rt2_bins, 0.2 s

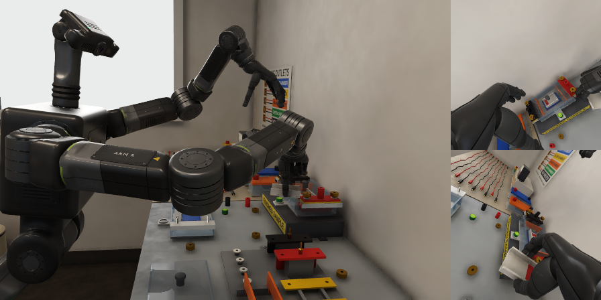R 620 -32 163, 4 10 -99, 35 93 11, 46, tips 15 16 124, 24 76 125, 6 77 125, -10 42 56, -22 42 51. L 587 145 386, 0 0 -100, -100 0 0, 96, tips 15 12 123, 21 -106 124, 4 -106 125, -13 -107 122, -28 -104 102. Base. Camera 326 -903 442, 13 97 -19, 99 -13 3

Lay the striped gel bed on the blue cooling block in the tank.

0 113 136 128 128 128 157 173 128 128 128 128 128 128 128 128 128 128 128 128 128 128 128 128 128 128 128 128 128 0 128 128 128 128 128 128 128 128 128 128 128 128 128 128 128 128 128 128
